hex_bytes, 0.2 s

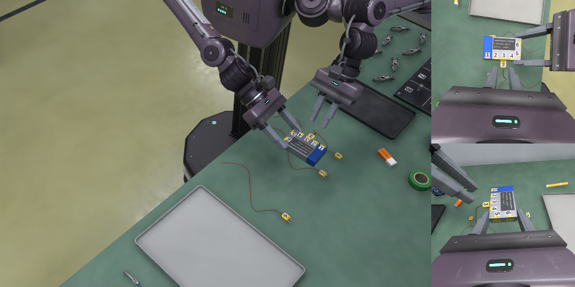R 206 892 770, 67 51 -54, -63 0 -78, 60. L 279 852 794, -32 87 -36, -75 0 66, 23. Camera 1059, 2 77 64, 100 -2 0

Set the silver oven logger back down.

8037F97FF800800800A5A85E7E37DC75C749A866D1
